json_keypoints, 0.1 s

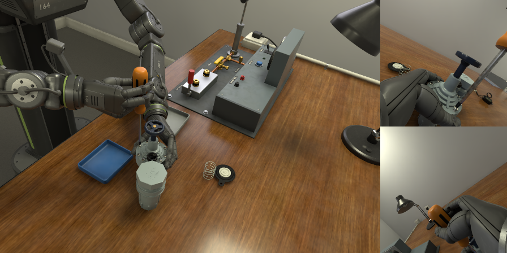R 567 -202 248, 30 95 -11, 95 -30 5, 11, tips 13 28 104, 20 52 105, 5 52 105, -9 36 47, -18 35 43. L 601 -223 70, 8 -95 -31, -100 -8 -1, 71, tips 13 1 104, 18 -86 105, 3 -78 106, -11 -77 103, -23 -77 90. Camera 839 -582 566, -29 69 -67, 87 49 12
{"right": {"points": [531.4, -316.0, 260.4, 552.5, -197.6, 246.8, 582.4, -206.9, 248.4], "thumb": [13.1, 28.3, 103.6], "index": [20.0, 52.0, 105.1], "middle": [4.9, 52.4, 104.7], "ring": [-8.9, 35.5, 47.2], "little": [-18.2, 35.0, 42.9]}, "left": {"points": [591.4, -108.9, 107.1, 555.6, -226.3, 69.7, 646.3, -218.9, 70.3], "thumb": [12.7, 1.2, 104.5], "index": [17.7, -86.5, 105.0], "middle": [2.5, -78.4, 106.5], "ring": [-10.7, -77.2, 102.7], "little": [-23.0, -77.4, 90.3]}}

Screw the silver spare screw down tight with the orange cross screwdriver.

{"right": {"points": [511.0, -311.3, 257.0, 560.2, -202.1, 244.4, 577.7, -211.7, 245.3], "thumb": [14.2, 47.8, 96.3], "index": [18.1, 40.5, 101.3], "middle": [4.9, 42.5, 100.1], "ring": [-9.0, 35.5, 46.9], "little": [-17.8, 35.0, 43.0]}, "left": {"points": [591.8, -109.0, 106.5, 563.5, -225.8, 69.2, 639.0, -219.5, 69.2], "thumb": [13.8, -18.8, 105.4], "index": [16.3, -78.4, 107.0], "middle": [2.7, -64.8, 104.4], "ring": [-9.7, -76.0, 102.9]}}
